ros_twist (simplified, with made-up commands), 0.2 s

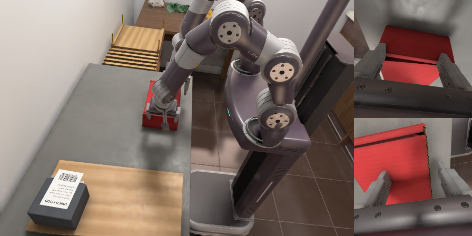R 358 -105 972, 2 -1 -100, -100 1 -2, 86. L 393 62 964, 0 -41 -91, 100 -1 0, 94. Base. Camera 378 731 1636, -4 -71 -71, -99 -5 11

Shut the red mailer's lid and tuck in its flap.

right_twist: {linear: {x: -0.004, y: 0.000, z: -0.025}, angular: {x: 0.00, y: 0.03, z: 0.00}}
right_gripper: {position: 0.086}
left_twist: {linear: {x: 0.000, y: 0.000, z: 0.000}, angular: {x: 0.00, y: 0.00, z: 0.00}}
left_gripper: {position: 0.094}
cmd_vel: {linear: {x: 0.000, y: 0.000}, angular: {z: 0.00}}
